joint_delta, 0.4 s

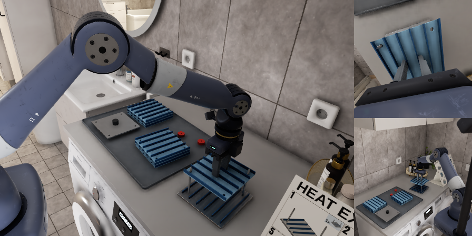R joints 11 57 54 0 69 62, 641 -112 111, -1 0 -100, 96 29 -1, 32. Torso joints 588. Base. Camera 239 -547 618, 42 75 -51, 88 -47 5

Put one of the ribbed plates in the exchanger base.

R500503502500494502469 B500500500
